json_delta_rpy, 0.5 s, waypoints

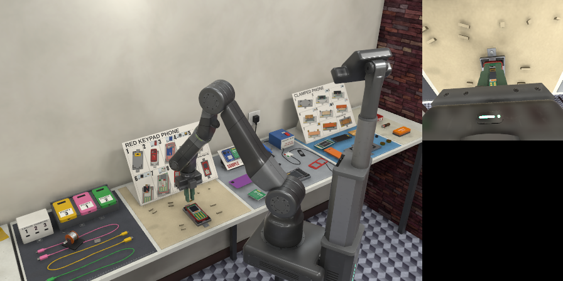R 516 -43 883, 0 0 -100, -46 -89 0, 13. Base. Camera -327 1117 1931, 47 -75 -47, -86 -51 -3

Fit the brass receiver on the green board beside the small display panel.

{"arm": {"position": {"x": 0.4, "y": -0.7, "z": -9.7}, "rotation": {"roll": 0.0, "pitch": -0.3, "yaw": 0.3}, "grip": 0.09}, "base": {"forward": 0.0, "left": 0.2, "turn_left": 0.0}}
